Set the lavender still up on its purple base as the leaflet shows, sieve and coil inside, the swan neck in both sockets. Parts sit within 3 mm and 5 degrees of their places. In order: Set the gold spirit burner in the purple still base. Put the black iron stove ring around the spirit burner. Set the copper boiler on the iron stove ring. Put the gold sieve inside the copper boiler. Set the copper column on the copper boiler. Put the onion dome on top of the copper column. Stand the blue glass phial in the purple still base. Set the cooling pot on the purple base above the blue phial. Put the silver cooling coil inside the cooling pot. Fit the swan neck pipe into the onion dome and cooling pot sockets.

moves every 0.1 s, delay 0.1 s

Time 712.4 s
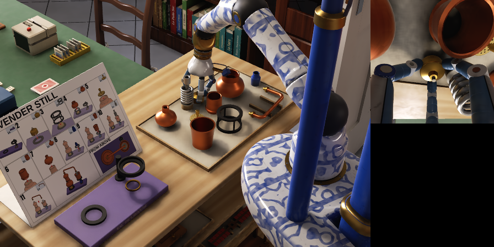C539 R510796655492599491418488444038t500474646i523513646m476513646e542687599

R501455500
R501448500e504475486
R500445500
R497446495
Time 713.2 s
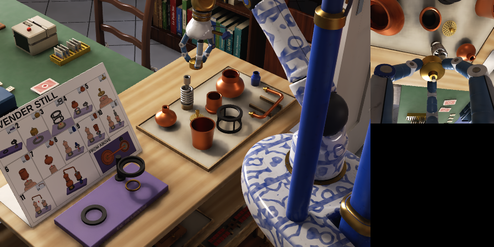C539 R508758650491599491417488445038t500474646i523513646m476513646e546667587

R473495451499505500500
R474498451499505499500
R474500451499504499500
R473501450499504500500e492490472
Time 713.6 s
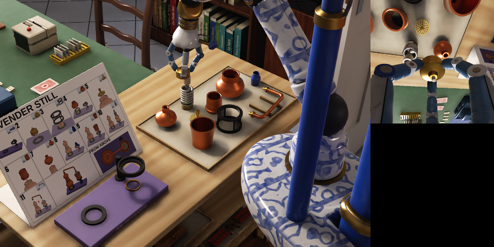C539 R497755630491599492414488451038t500474646i523513646m476513646e544658574

R473502451499505500500
R473503450500505500500
R474503451500504500500
R474504451499504500500
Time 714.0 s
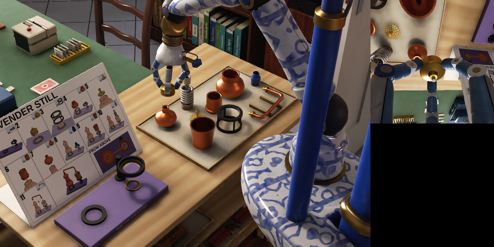C539 R485756609490599493410488457038t500474646i523513646m476513646e541655563

R473504451499505500500
R473504451500505500500
R474505451500504500500
R474505451499504500500
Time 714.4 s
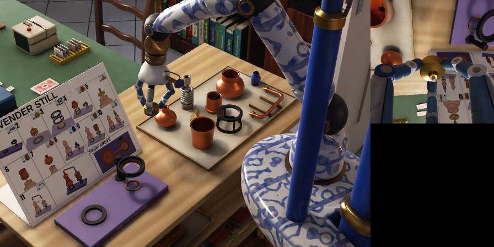C539 R475758590490599493408488463038t500474646i523513646m476513646e538654553

R474505451499505501500e487504477
R474506451500505501500
R474508451500504500500
R474509451500504500500
